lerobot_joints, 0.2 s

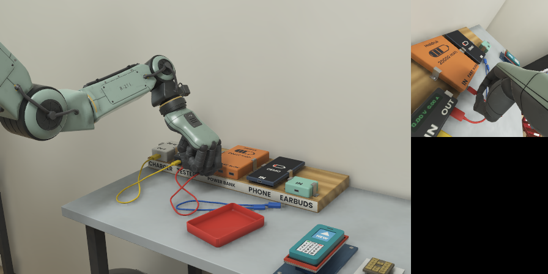R joints -21 31 66 -32 -97 84, 676 123 42, -6 7 -100, 39 -92 -9, 0, tips 22 47 129, 25 62 131, 8 54 76, -13 51 67. Torso joints 688. Base. Camera 81 -916 543, 48 81 -32, 85 -52 -3
{"j1.pos": -21.3, "j2.pos": 31.1, "j3.pos": 66.3, "j4.pos": -32.2, "j5.pos": -96.6, "j6.pos": 83.8, "grip.pos": 0, "thumb_x.pos": 22.0, "thumb_y.pos": 46.8, "thumb_z.pos": 129.2, "index_x.pos": 25.1, "index_y.pos": 62.2, "index_z.pos": 131.4, "middle_x.pos": 8.1, "middle_y.pos": 54.4, "middle_z.pos": 76.0, "ring_x.pos": -13.4, "ring_y.pos": 51.3, "ring_z.pos": 67.2, "t1.pos": 688.0, "forward.pos": 0.0, "left.pos": 0.0, "turn_left.pos": 0.0}

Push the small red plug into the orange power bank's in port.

{"j1.pos": -21.4, "j2.pos": 30.2, "j3.pos": 67.9, "j4.pos": -32.5, "j5.pos": -96.8, "j6.pos": 83.8, "grip.pos": 0, "thumb_x.pos": 25.1, "thumb_y.pos": 65.7, "thumb_z.pos": 117.2, "index_x.pos": 29.1, "index_y.pos": 44.9, "index_z.pos": 119.1, "middle_x.pos": 8.1, "middle_y.pos": 54.0, "middle_z.pos": 76.4, "ring_x.pos": -13.4, "ring_y.pos": 51.4, "ring_z.pos": 67.1, "t1.pos": 688.0, "forward.pos": 0.2, "left.pos": 0.0, "turn_left.pos": 0.0}
